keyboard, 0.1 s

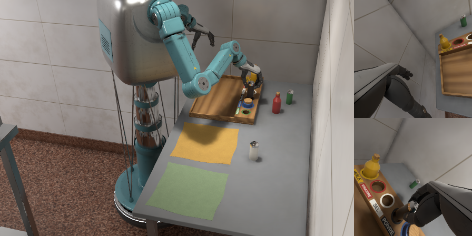R 311 1038 1763, 0 100 1, 100 0 -1, 24, tips 15 27 124, 21 66 125, 4 65 125. L 100 980 2075, 1 100 1, -91 1 -42, 96, tips 15 12 123, 21 -106 124, 4 -106 125. Base. Camera 1147, -2 57 82, 100 3 0

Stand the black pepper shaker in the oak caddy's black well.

R> f1 x15
